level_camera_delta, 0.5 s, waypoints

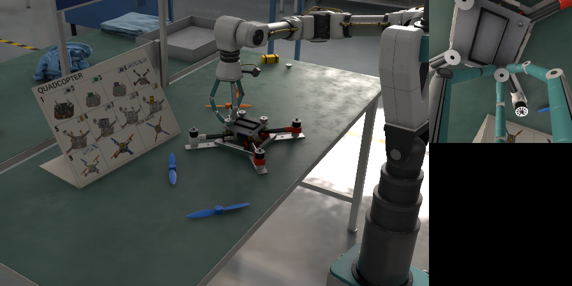R 43 730 1457, 0 100 0, -69 0 -72, 18, tips 0 -13 199, 14 9 199, -14 8 199. Base. Camera 817, 0 49 87, 100 0 0

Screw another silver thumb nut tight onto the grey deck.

R501500498500646500485t501512496i477488490m520491492 B500500500
